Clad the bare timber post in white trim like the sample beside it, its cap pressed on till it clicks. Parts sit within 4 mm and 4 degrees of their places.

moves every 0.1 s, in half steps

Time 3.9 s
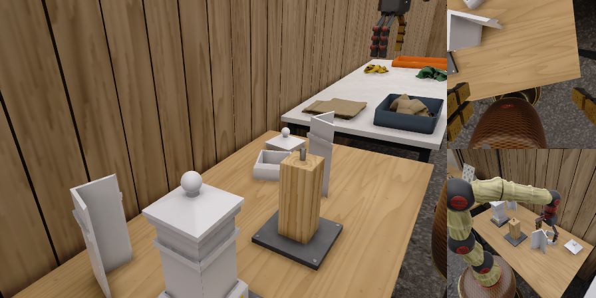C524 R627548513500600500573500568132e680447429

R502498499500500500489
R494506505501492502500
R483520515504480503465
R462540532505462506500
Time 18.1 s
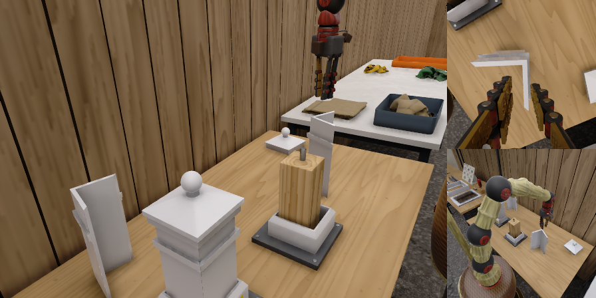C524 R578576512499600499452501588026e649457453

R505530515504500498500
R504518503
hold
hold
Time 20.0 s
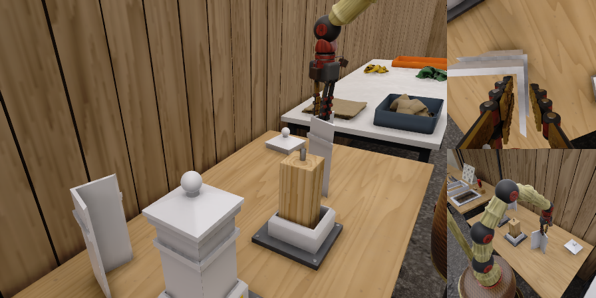C524 R578597514500600499452501588022e642464460

R504514500
R504504500
hold
R502496499501500502477
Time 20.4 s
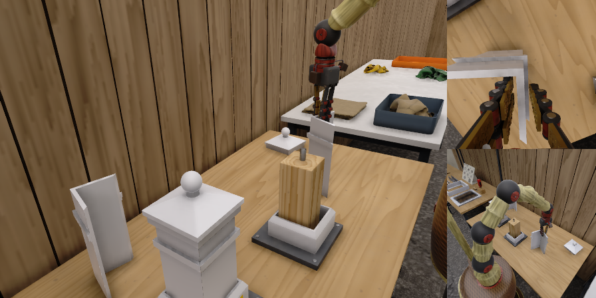C524 R578599514500600499452501588022e641465461

hold
hold
hold
hold
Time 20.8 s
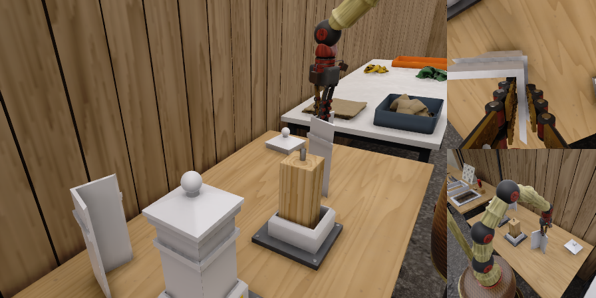C524 R578599514499600500452500588010e641465460

hold
hold
hold
hold
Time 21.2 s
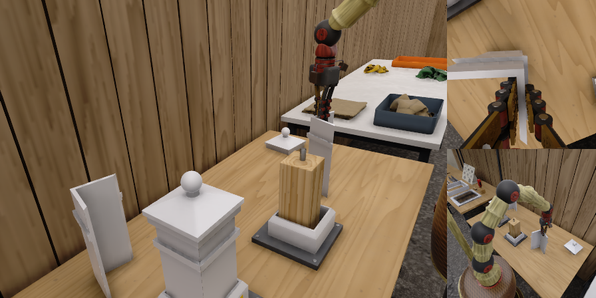C524 R578599514499600500452500588009e641465460

hold
hold
hold
R504478498500502500500
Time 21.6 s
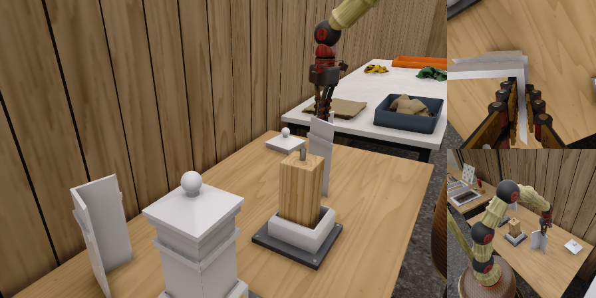C524 R578599514500600500452500588009e641465460

R502456495500506500500
R498426483500520500500
R496410466500538500500
R493406450500556500500
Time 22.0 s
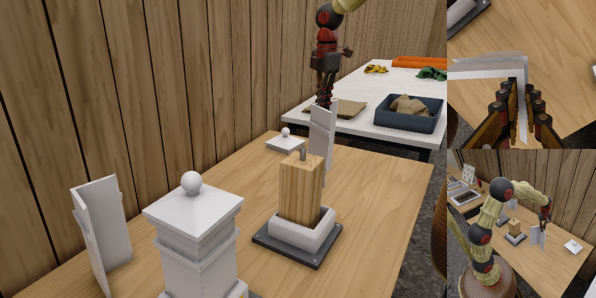C524 R577585509500600501470499595009e646460455

R494414438498570501500
R496430430497576499500
R499442427497576499500
R502456423498576501500
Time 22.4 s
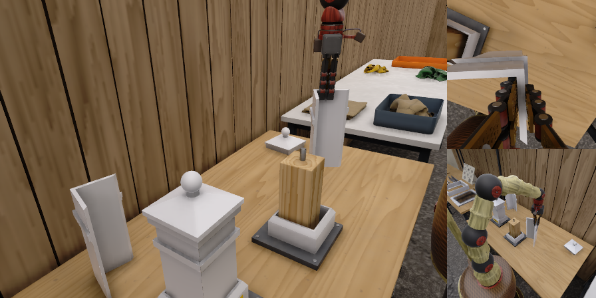C524 R576571495500600501523499597009e653454444

R506466419498576501500
R512474416498576501500
R512476416498576501500
R511480419498578501500
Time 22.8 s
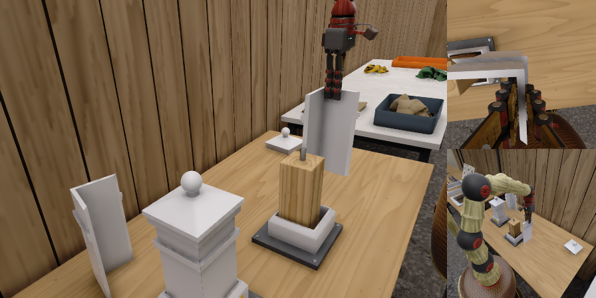C524 R577567477500600502571499571009e661451435

R507484420496578502500
R504488419496576502500
R501492421498576501500
R499496422498576501500
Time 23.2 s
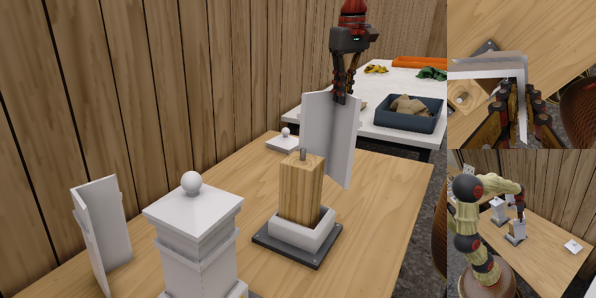C524 R578566461500600502597499523009e666449430

R498500425498576501500
R495504427496576502500
R493508428496576502500
R489512434498570501500
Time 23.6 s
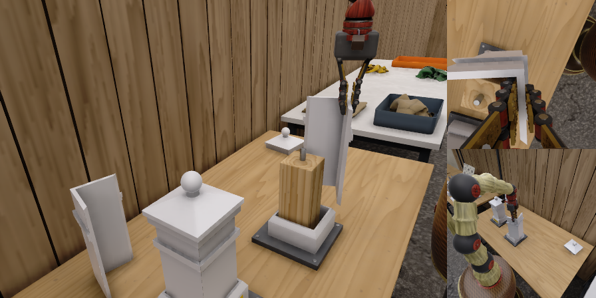C524 R576568446501600501595500469009e666449427

R485514443498562501500
R469518455499548503500
R454520467499532503500
R456518479500516500500
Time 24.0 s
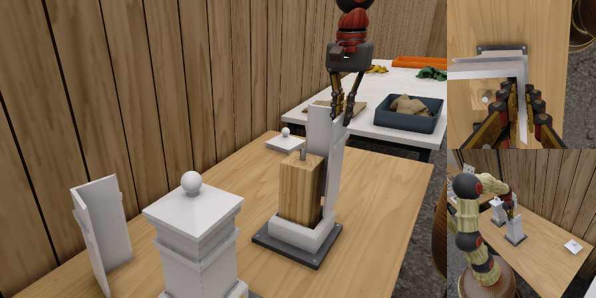C524 R568573437501600500581500442009e660451426

R463510489
R482502496
R499496498499500503500
hold
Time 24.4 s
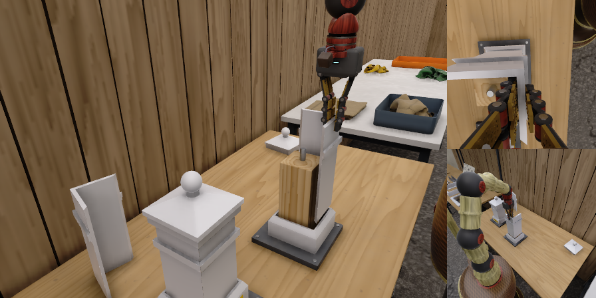C524 R564574436501600500580499441009e654452426

R505494502501500502500
R500496500
R493500499
R489504496
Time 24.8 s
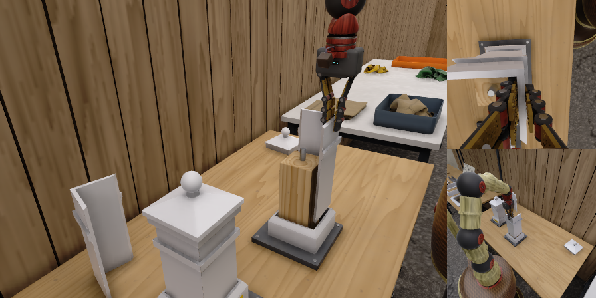C524 R564574436500600500580500441009e654452426

R492510497
R499514498
R504518500
R504522500
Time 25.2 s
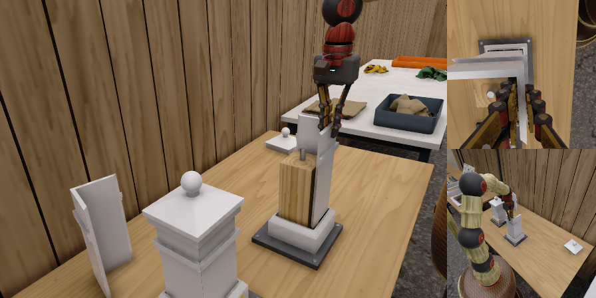C524 R562578435501600500581500441009e651453427

R500530500500500504500
R496536500499500507500
R493540499500500509500
R492538497500500509500
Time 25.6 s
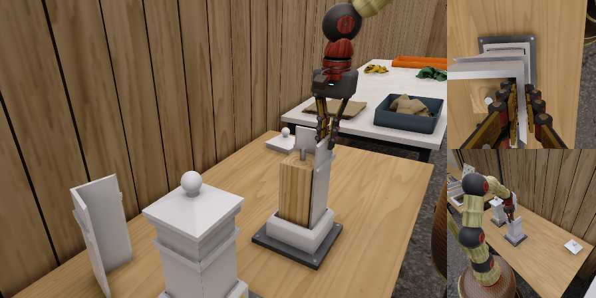C524 R561588435497600500580503441009e648455427

R495534498499498507500
R497528499498498505500
R500522500500500504500
R501514502501500502500
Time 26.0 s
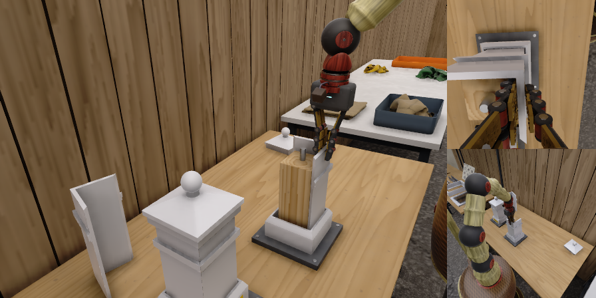C524 R560594435496600499581503441009e644457428

R503506501
hold
hold
R503494501501500502500
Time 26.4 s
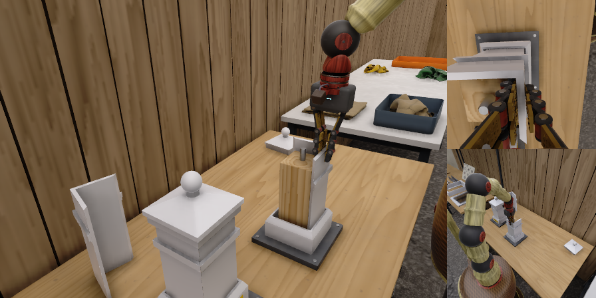C524 R560595435496600499581503441009e643458428

hold
hold
hold
R504496498500500500515
hold
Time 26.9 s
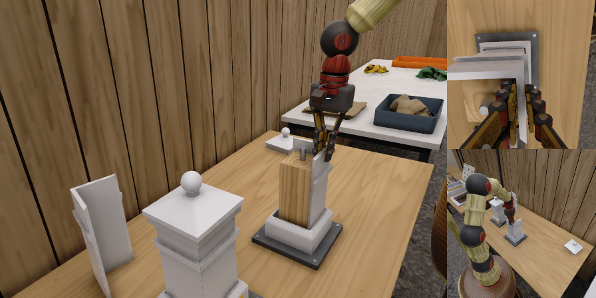C524 R560595435496600498581502441009e643458428

hold
R503496501
hold
hold
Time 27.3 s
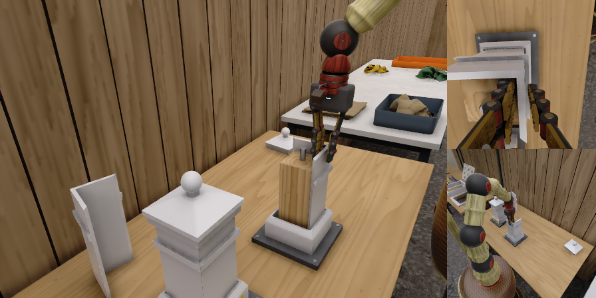C524 R560595435496600498581502441022e643458428

hold
hold
R504480500503500501500
R506460499
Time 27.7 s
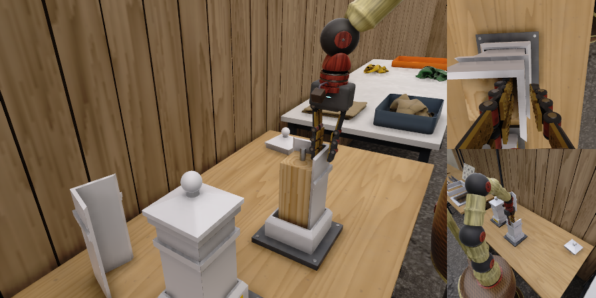C524 R560593435496600499581503441024e643457428

R506436499
R504424500
R486428507
R465444515
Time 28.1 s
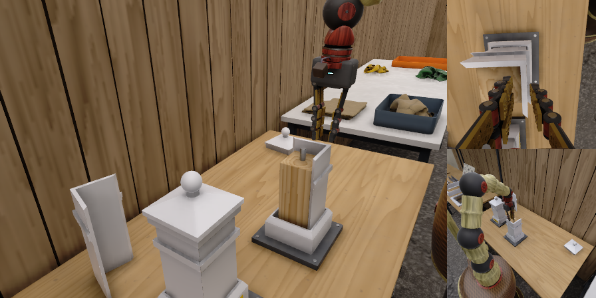C524 R559579436495600500581504441024e650454427

R438462533
R422474550
R414480561
R417482562
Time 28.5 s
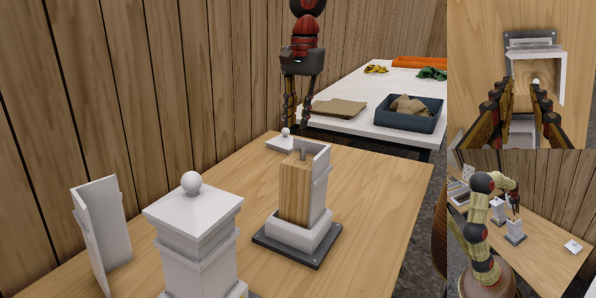C524 R544574445496600499581502441024e639458431

R419480561
R420480560
R425480556
R434482551
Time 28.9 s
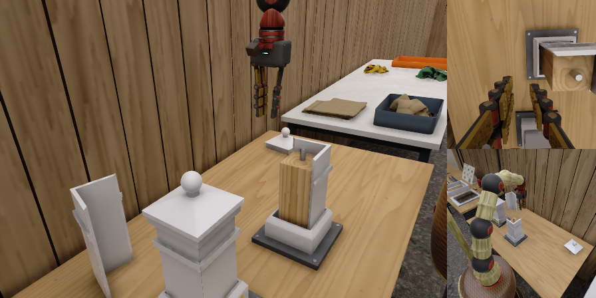C524 R524571459497600499581502441024e625465437

R450486538
R471490526
R488492513
hold
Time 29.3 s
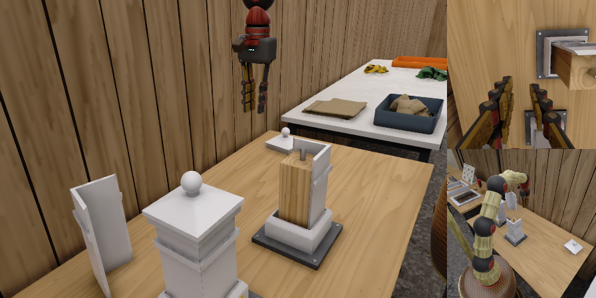C524 R518570464496600499581502441024e619469440

hold
hold
hold
B500502500
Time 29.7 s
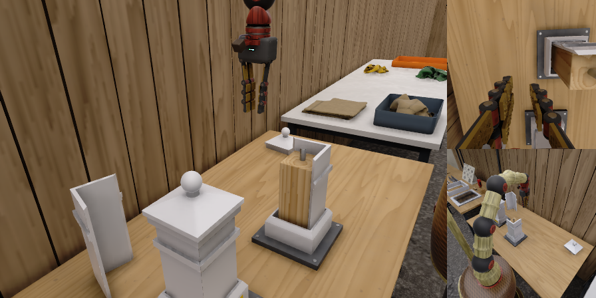C524 R518569464496600500581503441024e619469440

B499507500
B497512500
B496517500
B496522500
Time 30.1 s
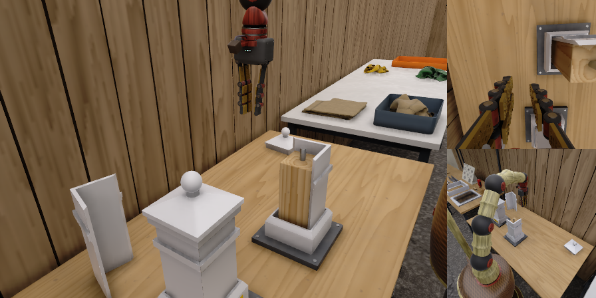C524 R515569460496600499581503441024e616469436

B495527500
B494531500
B493535500
B492539500
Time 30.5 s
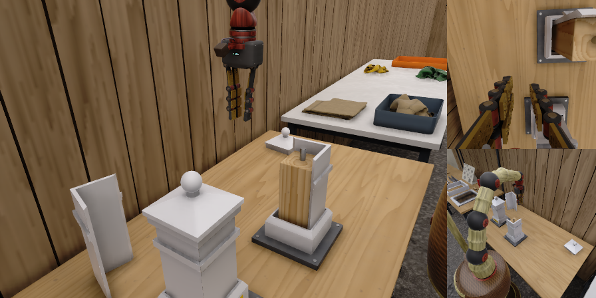C524 R507569448496600499581503441024e609469426

B492543500
B491547500
B491550500
B490552500
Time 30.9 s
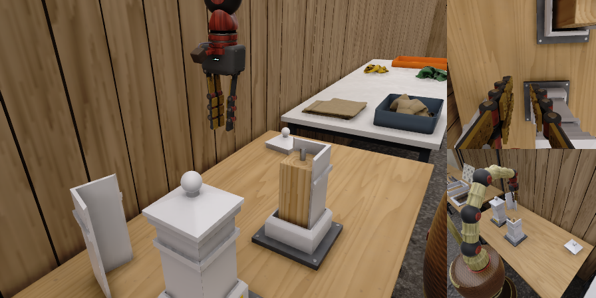C524 R495569432496600500581503441024e597469410

B490554500
B489556500
B489557500
B489558499
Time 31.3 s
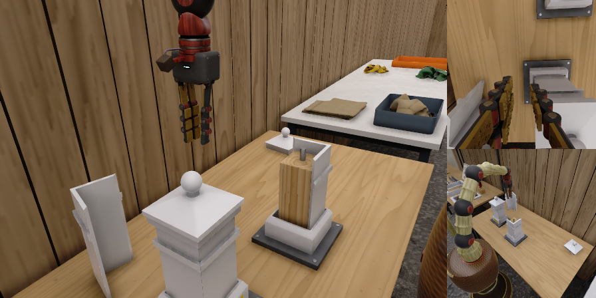C524 R482569415496600500581503441024e584469391

B489558499
B488558500
B488558500
B489557500
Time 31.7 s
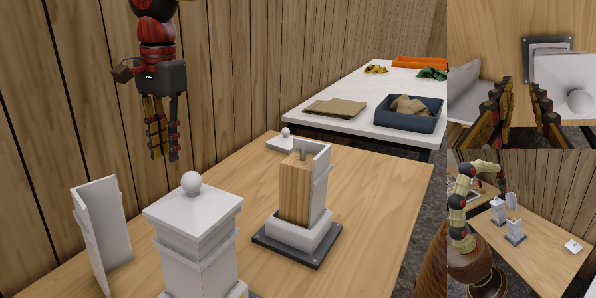C524 R466569393496600500581503441024e569469371

B490556500
B490554500
R503496501 B490552500
B490549500
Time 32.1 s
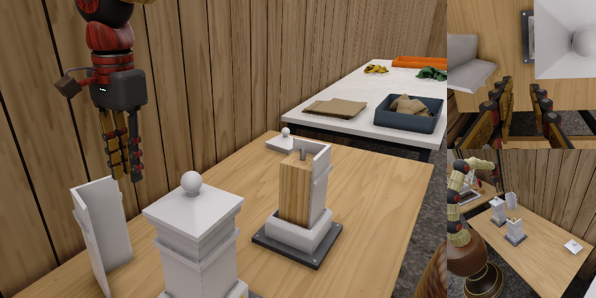C524 R453570374496600500581503441024e555469352

B491545500
B492542500
B493539500
B493535500
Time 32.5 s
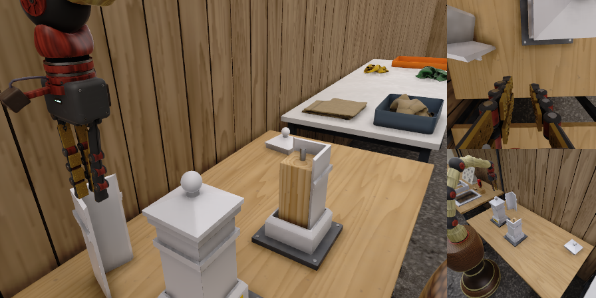C524 R442569360496600500581503441024e545469338

B494530500
B495525500
B496521500
B497516499
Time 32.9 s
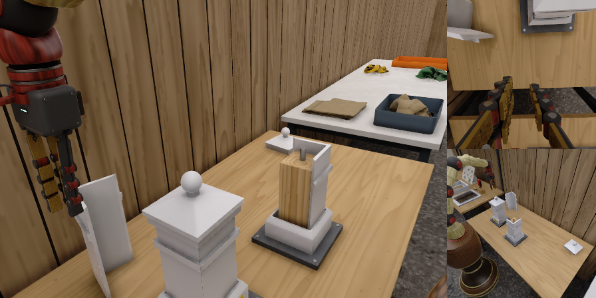C524 R436569352496600500581503441024e538469328

B498511499
B499506500
hold
hold
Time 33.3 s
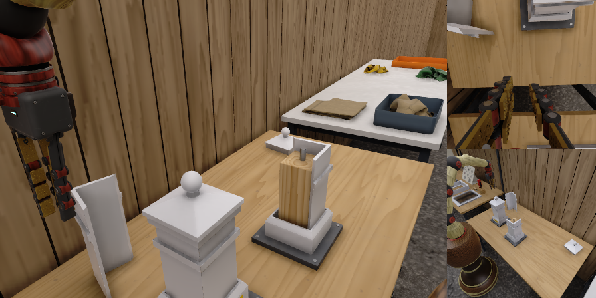C524 R435569350496600500581503441024e536469326

hold
R497498513502488499500
R488498530504474498503
R478500558503456496503
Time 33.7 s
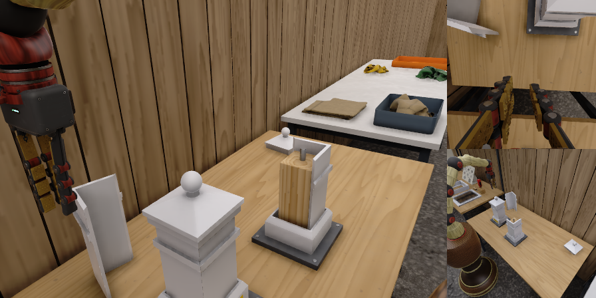C524 R433569354497600501587503451024e534470327

R470502578504440496500
R466502593507428496500
R465500596510424497503
R465498596511424499500
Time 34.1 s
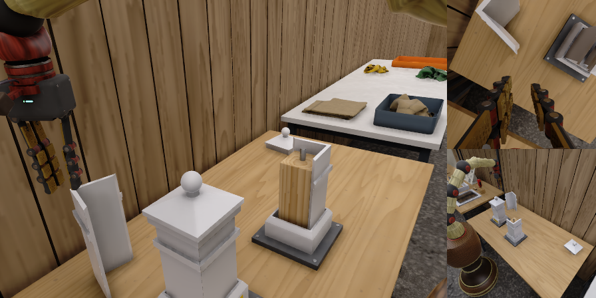C524 R425570374499600504600501501027e525480335

R464498594509424500500
R466500593510426502500
R468506588510432502500
R473522572508444503500
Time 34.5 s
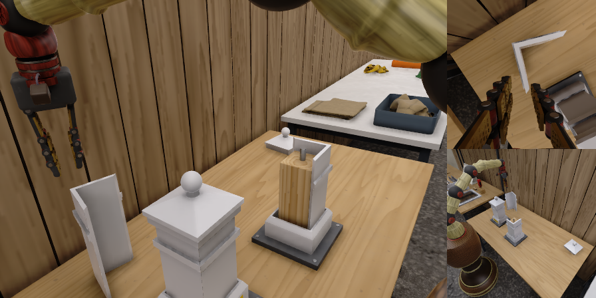C524 R417572393495600508587500550027e518491344

R479538553506458504500
R488542530504476503500
R495532512
R501518502501498502500
